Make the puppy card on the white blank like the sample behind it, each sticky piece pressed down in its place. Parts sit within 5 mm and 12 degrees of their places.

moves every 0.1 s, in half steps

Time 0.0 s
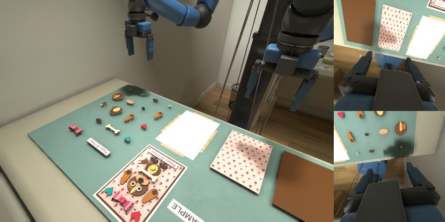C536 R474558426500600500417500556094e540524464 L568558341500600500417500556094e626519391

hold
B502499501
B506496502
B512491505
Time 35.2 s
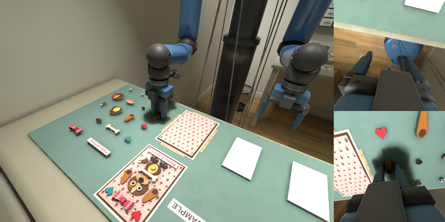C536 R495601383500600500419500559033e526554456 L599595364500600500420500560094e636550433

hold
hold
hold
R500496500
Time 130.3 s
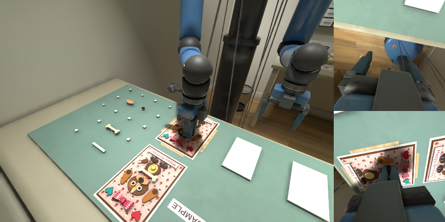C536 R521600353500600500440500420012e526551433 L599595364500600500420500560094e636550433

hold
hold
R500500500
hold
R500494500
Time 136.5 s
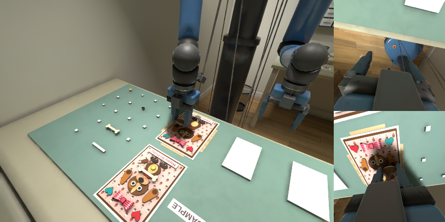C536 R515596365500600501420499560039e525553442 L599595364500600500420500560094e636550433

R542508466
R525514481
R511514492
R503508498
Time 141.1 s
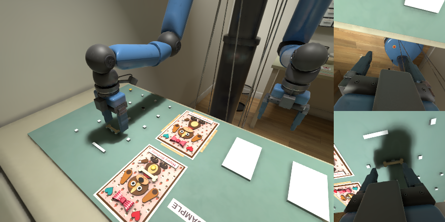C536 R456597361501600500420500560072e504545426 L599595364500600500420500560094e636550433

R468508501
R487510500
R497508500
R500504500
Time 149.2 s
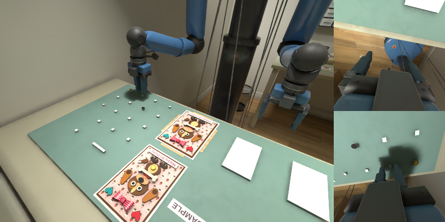C536 R473596420500600499420501560026e537554466 L599595364500600500420500560094e636550433

R421502571
R435502557
R456506538
R473510523
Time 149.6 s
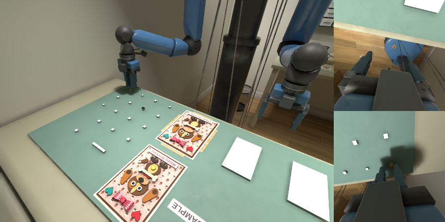C536 R459596432500600499420501560026e532554461 L599595364500600500420500560094e636550433

R488512511
R497508502
R500504500
hold
hold
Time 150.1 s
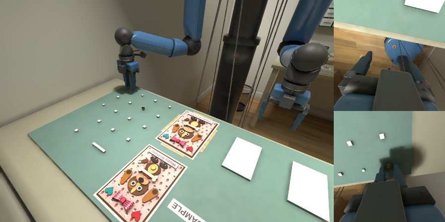C536 R458598434500600500420500560026e532554461 L599595364500600500420500560094e636550433

R502506499
R503510500
R503510500
R501510502500500500485
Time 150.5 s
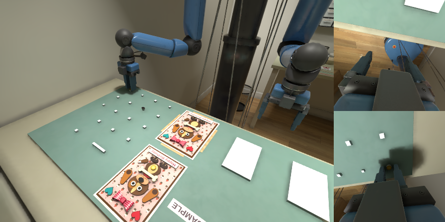C536 R458600434500600500420500560026e532554461 L599595364500600500420500560094e636550433

hold
R500502500
hold
hold
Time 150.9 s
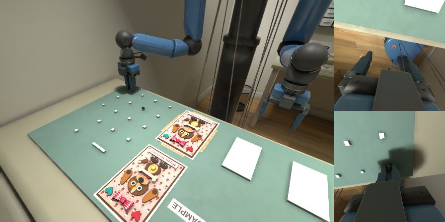C536 R458601434500600500420500560014e533554461 L599595364500600500420500560094e636550433

hold
R500498500
R500494500500500500496
R503488498
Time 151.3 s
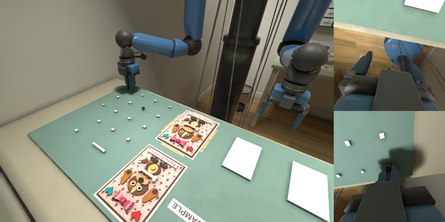C536 R458601434500600500420500560014e533554461 L599595364500600500420500560094e636550433

R513478487
R529470475
R548480458
R564494441
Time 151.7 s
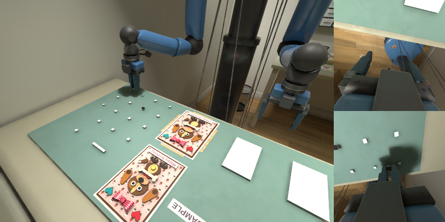C536 R466596427499600500420499560014e535554463 L599595364500600500420500560094e636550433

R579500429
R588500420
R591500418
R592500417
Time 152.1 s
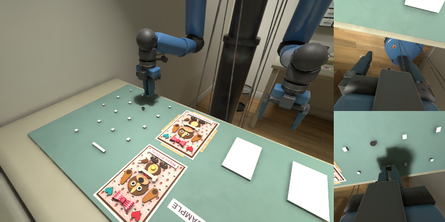C536 R485596409499600501420499560014e536554469 L599595364500600500420500560094e636550433

R592500417
R592500417
R591500415
R593500414
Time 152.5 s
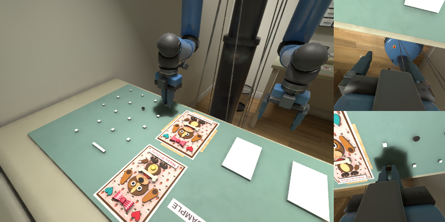C536 R506596391499600500420499560014e530554467 L599595364500600500420500560094e636550433

R593500414
R592500417
R581502428
R564504441
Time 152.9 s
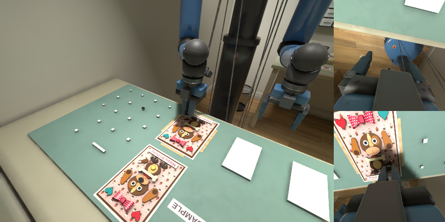C536 R524596375499600500420499560014e527554454 L599595363500600500420500560094e636550433

R542510460
R526514475
R512512489
R503508498
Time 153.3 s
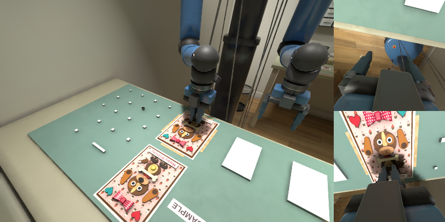C536 R529599370500600500420500560014e528554449 L599595364500600500420500560094e636550433

R500506500
R500502500
hold
hold
R500502500
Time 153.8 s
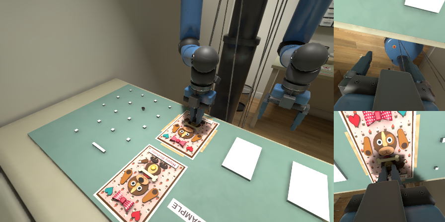C536 R529599370500600500420500560014e528554449 L599595364500600500420500560094e636550433

R500506500
R500508500
R500508500500500500510
R500504500500500500506
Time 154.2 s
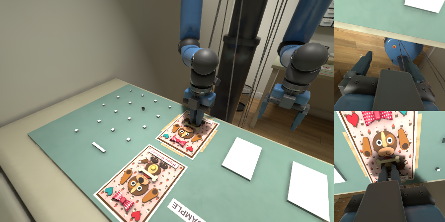C536 R529601370500600500420500560014e528554449 L599595364500600500420500560094e636550433

hold
hold
hold
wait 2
R500494500
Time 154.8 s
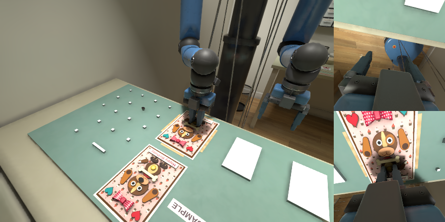C536 R529601370500600500420500560020e528554449 L599595364500600500420500560094e636550433

R500488503
R494488512506500501500
R486494521512500503500
R486498521511500504500
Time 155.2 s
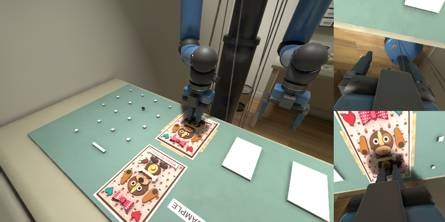C536 R528599372499600503420498560020e528554449 L599595364500600500420500560094e636550433

R489498516508500504500
R494502509
R500506503
R500506500
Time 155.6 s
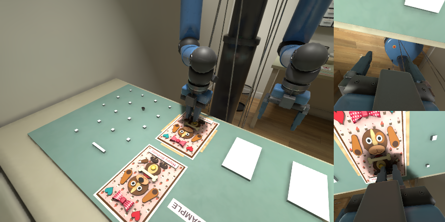C536 R526600375497600508420493560020e528554449 L599595364500600500420500560094e636550433

R500504500
hold
hold
R500496500492500496500
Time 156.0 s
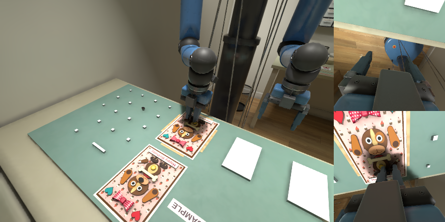C536 R526600375497600508420493560020e528554449 L599595364500600500420500560094e636550433

R498490501484498495500
R489484506488490497500
R476480508496480498503
R461484515500466500500
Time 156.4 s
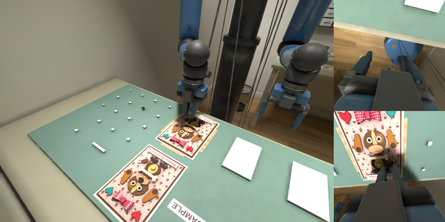C536 R523596376500600500414500550020e527554454 L599595364500600500420500560094e636550433

R449492519500454500500
R437498523500444500500
R429500526500438500500
R429500529501434502500
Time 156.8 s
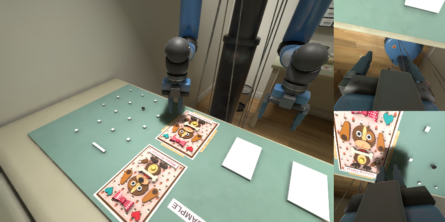C536 R508596381501600500400501509023e527554457 L599595364500600500420500560094e636550433

R428498527501434502500
R426498529501434502500
R427500526500432500500
R427500526500432500500
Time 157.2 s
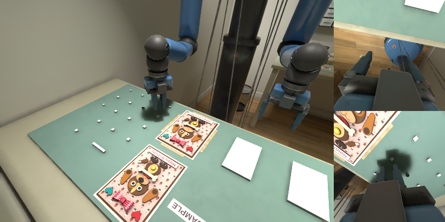C536 R492596387501600500409501459023e527554458 L599595364500600500420500560094e636550433

R428500527500434503500
R438502525500442503500
R449506519501454502500
R464508512501468502500
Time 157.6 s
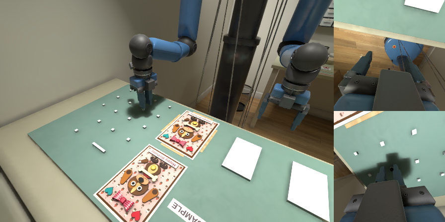C536 R480597392500600500432500427023e525554456 L599595364500600500420500560094e636550433

R480508507500480500500
R492508503
R497508500
R500504500
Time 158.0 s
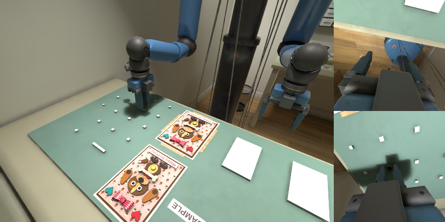C536 R478598393501600500436500423023e525554456 L599595364500600500420500560094e636550433

hold
hold
R498500501500492500500
R496502501500486500500
R497506500500490500500
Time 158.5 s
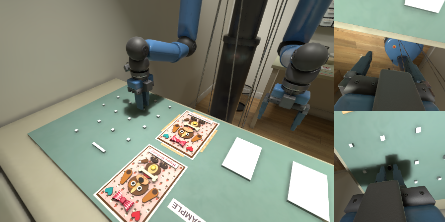C536 R477599393500600500440500420023e525554456 L599595364500600500420500560094e636550433

R500508500
R501510502
R500510500500500500486
hold
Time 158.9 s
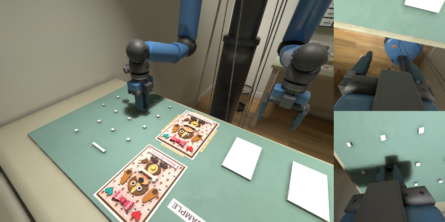C536 R477601393501600500442500419023e525554456 L599595364500600500420500560094e636550433

hold
hold
hold
hold
R500498500500500500497
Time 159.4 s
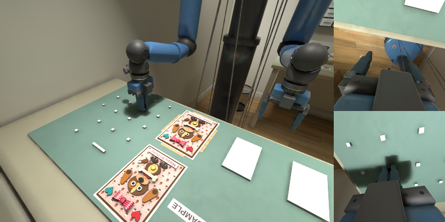C536 R477601393501600500442500419011e525554456 L599595364500600500420500560094e636550433

R500494500
R502488499
R514478489
R532472476
